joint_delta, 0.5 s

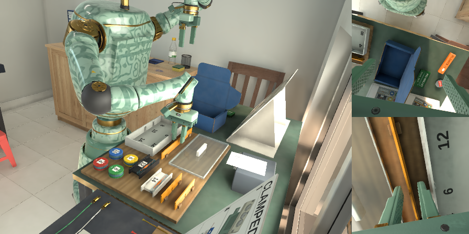R joints 73 40 -73 107 108 -115 15, 470 -178 44, -1 0 -100, -100 7 1, 25. L joints 141 40 -93 125 -88 112 -132, 330 138 337, 0 0 -100, 0 100 0, 110. Torso joints 274. Camera 765 -920 519, -35 83 -44, 90 43 10

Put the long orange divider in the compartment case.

R492499500496488507493475
